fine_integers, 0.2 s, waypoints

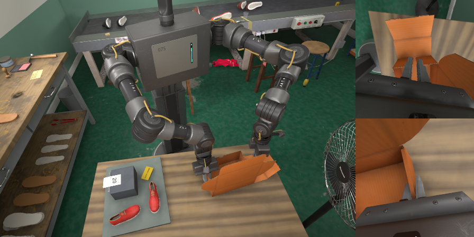R 553 -41 22, 43 -5 -90, -11 -99 0, 6. L 565 199 113, 4 1 -100, 91 -41 4, 13. Base. Camera 929 -267 919, -67 20 -72, 36 93 -8
55330,-4083,2170,30332,-1702,6821,603,56516,19866,11346,26267,16921,656,1297,0,0,0

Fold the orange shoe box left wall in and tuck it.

55775,-4232,1493,30133,-1749,7464,0,56866,22823,11525,28656,12031,1410,37,-10,0,-2
